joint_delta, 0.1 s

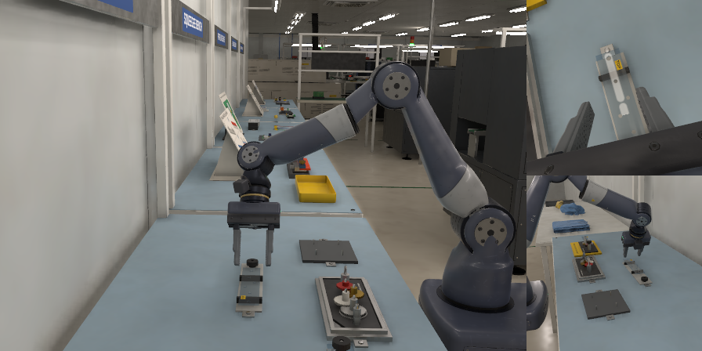R joints 1 40 75 34 71 74, 556 110 75, -3 52 -85, 100 4 -1, 54. Torso joints 434. Camera 454 1160 481, 8 -98 -21, -100 -8 2

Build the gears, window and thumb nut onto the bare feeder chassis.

R500526492501495471500
